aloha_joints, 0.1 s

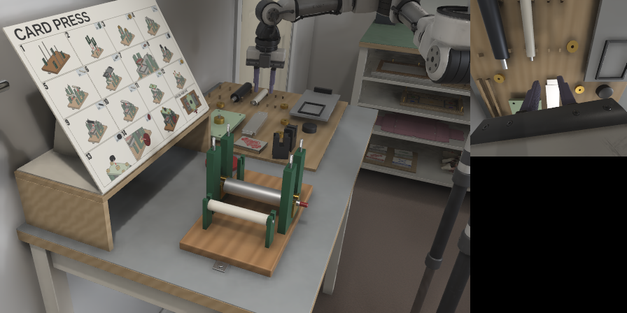R joints 66 103 -95 103 -79 82 113, 726 -125 88, 0 0 -100, -98 -22 0, 34. Torso joints 618. Base. Camera 357 1095 550, 30 -82 -48, -93 -37 4
[1.150, 1.795, -1.665, 1.800, -1.371, 1.430, 1.978, 0.31, 0.618, 0.000, 0.000, 0.000]

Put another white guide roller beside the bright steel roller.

[1.157, 1.781, -1.691, 1.661, -1.369, 1.436, 1.944, 0.31, 0.618, 0.000, 0.000, 0.000]
